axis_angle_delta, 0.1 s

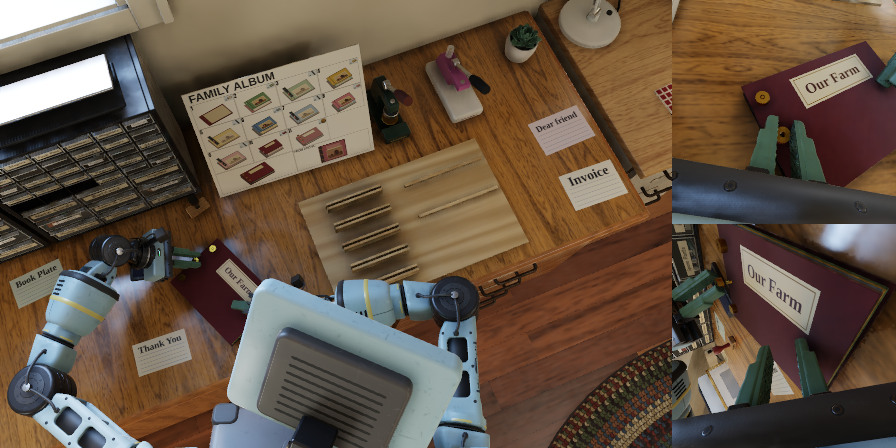R 453 170 50, 24 75 -61, -18 -59 -79, 24. L 570 285 55, 8 -70 -71, -99 -11 0, 14. Base. Camera 178 -44 1435, 32 -1 -95, -3 -100 0

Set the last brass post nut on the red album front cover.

right position: 0.0 0.1 -0.6; rotation: -0.87 0.48 -0.14 0.4; gripper: 2.6
left position: -0.1 -0.2 -0.8; rotation: -0.61 0.79 0.04 0.1; gripper: 0.0
base: 0.0 0.0 0.0
